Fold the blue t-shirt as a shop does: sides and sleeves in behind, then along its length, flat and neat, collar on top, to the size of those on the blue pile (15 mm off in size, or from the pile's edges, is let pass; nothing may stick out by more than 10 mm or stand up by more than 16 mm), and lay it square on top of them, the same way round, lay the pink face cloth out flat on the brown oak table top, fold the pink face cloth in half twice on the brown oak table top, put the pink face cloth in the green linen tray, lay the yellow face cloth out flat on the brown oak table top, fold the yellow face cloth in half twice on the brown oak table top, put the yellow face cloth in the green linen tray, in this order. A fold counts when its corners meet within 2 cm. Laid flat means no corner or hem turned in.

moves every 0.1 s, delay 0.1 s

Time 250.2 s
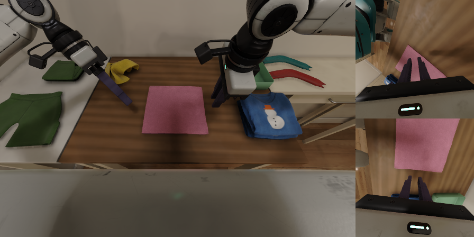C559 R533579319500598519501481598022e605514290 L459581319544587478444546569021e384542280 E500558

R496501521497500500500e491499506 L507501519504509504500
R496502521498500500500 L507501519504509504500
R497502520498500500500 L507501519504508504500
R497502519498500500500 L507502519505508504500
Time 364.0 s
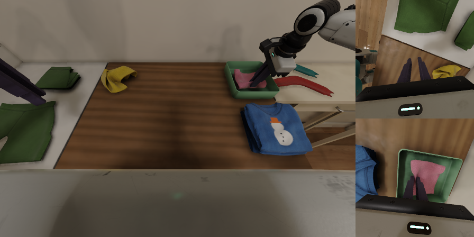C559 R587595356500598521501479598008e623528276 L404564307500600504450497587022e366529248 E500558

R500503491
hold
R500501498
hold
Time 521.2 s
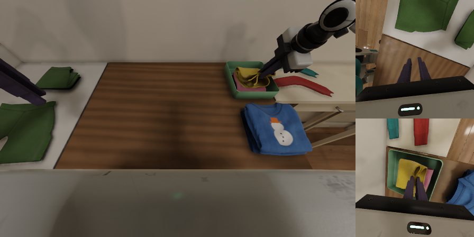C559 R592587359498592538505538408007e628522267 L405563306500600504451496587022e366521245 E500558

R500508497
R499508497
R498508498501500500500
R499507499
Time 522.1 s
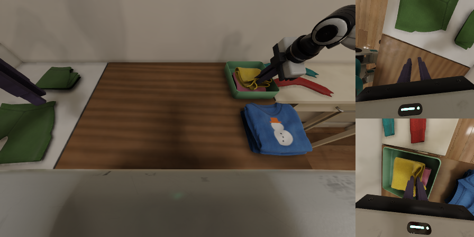C559 R591591358498592539506539408007e629524266 L405563306500600504451496587022e366521245 E500558

R499494502495500500500
R499493503494500500500
R499493502493500499500
R499492502492500499500
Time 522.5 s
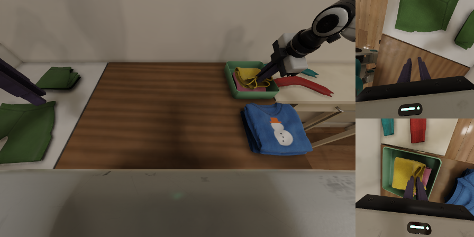C559 R591590358498595533506533406007e627522269 L405563306500600504451496587022e366521245 E500558

R499492503491500499500
R499492503491500499500
R498492503491500499500e484491516
R498493503492500499500
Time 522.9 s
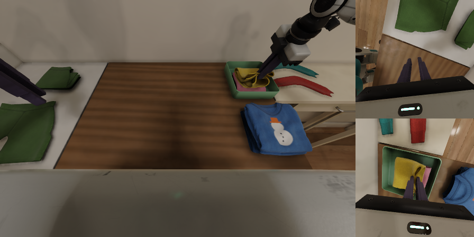C559 R591586360499598520506520402007e621520277 L405563306500600504451496587022e366521245 E500558

R498493504492500499500
R498494503493500500500
R498495503494500500500
R499497502496500499500
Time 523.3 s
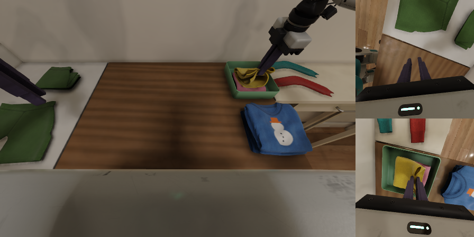C559 R590583361500600507506507400007e612517285 L405563306500600504451496587022e366521245 E500558

hold
hold
hold
hold
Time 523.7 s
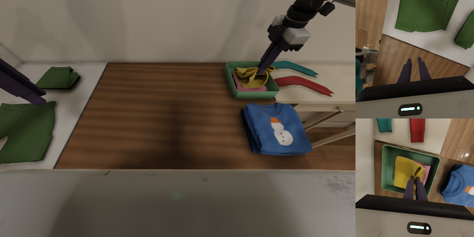C559 R589582362500600505506505400007e611517286 L405563306500600504451496587022e366521245 E500558

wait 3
R500499499499500504500
R499499500499500507500
R500500500499500509500
R499500500499500510500
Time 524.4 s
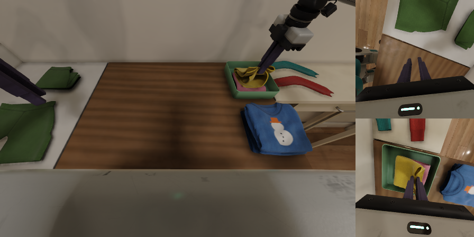C559 R589582362493600504506505400007e612518286 L405563306500600504451496587022e366521245 E500558

R499499500499500510500
R498499500499500510500
R499499499499500510500
R499499500499500510500
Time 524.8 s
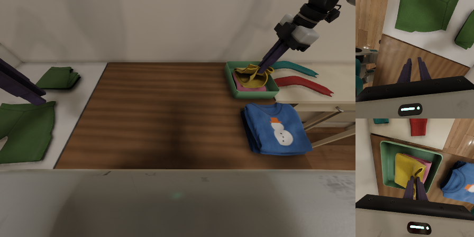C559 R589582362480598503505505400007e613520285 L405563306500600504451496587022e366521245 E500558

R499499500499500509500
R499499500500500507500
R500499500500500504500
hold
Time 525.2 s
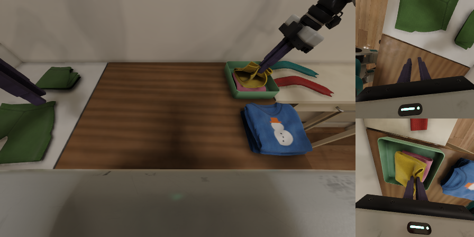C559 R589581362466594503505505400007e614523285 L405563306500600504451496587022e366521245 E500558

hold
hold
R500503499499500499500
R500505498499500498500
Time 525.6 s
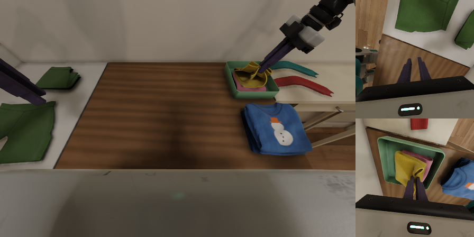C559 R588581362466594503505505400007e614523285 L405563306500600504451496587022e366521245 E500558

R500506497500500497500
R501506497500500497500
R501506497499500497500
R501507497499500497500
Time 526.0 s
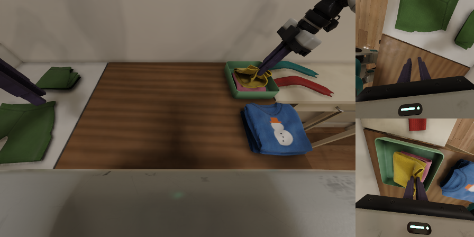C559 R589584360471596502505504400007e615523284 L405563306500600504451496587022e366521245 E500558

R500507497499500497500e501497497
R501507497499500497500
R501505498
R500505498500500498500
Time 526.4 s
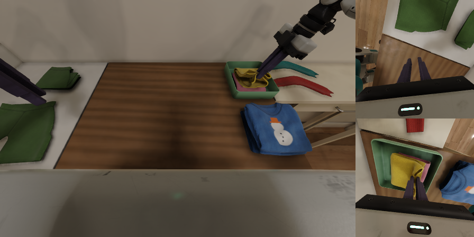C559 R589587359474597501506503400007e615523284 L405563306500600504451496587022e366521245 E500558

R501505498501500496500
R502504499501500494500
R503503499501500493500
R503503499501500493500
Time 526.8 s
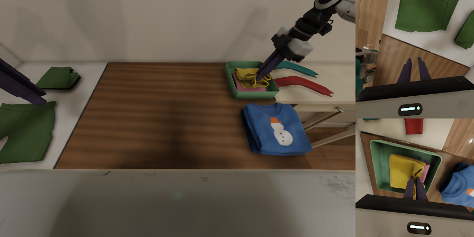C559 R590589359483598503506504400007e616522283 L405563306500600504451496587022e366521245 E500558

R503503499501500493500
R502504499501500493500
R502504499501500493500
R502503499501500494500
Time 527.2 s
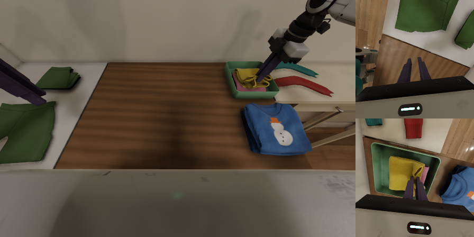C559 R591591358492600505506506400007e616522282 L405563306500600504451496587022e366521245 E500558

R501502499501500497500
hold
hold
hold
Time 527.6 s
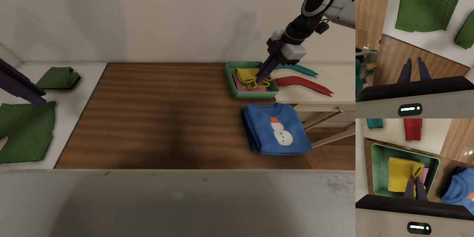C559 R591591358496600506506507400007e616521282 L405563306500600504451496587022e366521245 E500558

R500495501
R499490501
R499488502
R499488502
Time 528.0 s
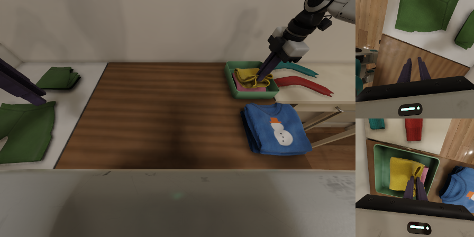C559 R591588358496600506506507400007e616521282 L405563306500600504451496587022e366521245 E500558

R498488503
R498487504500501499500
R499487505502501499500
R499487506
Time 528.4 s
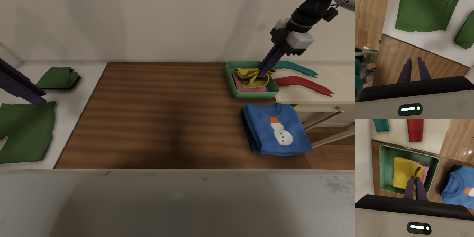C559 R590583360497600507506507400007e615519283 L405563306500600504451496587022e366521245 E500558

R499487507503500500500e497492501
R498487509503500500500
R499486509503501499500
R499487510503501499500
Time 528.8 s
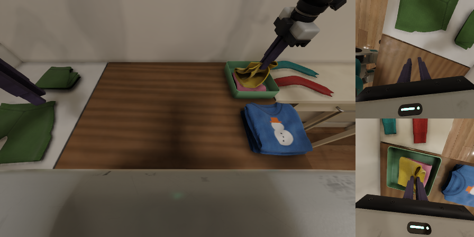C559 R590577363497599511505511401007e613515284 L405563306500600504451496587022e366521245 E500558

R498488511503501500500
R498489511503501500500
R499489512504500499500
R499490513504500499500
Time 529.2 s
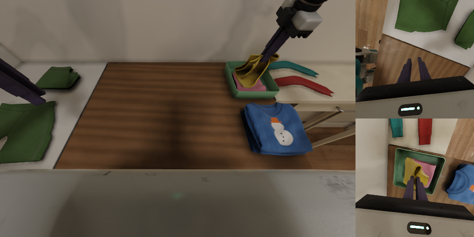C559 R589571368498599516504516401007e611514285 L405563306500600504451496587022e366521245 E500558

R499491513503501500500
R499492513503501500500
R498493512503501499500
R499494512503501499500
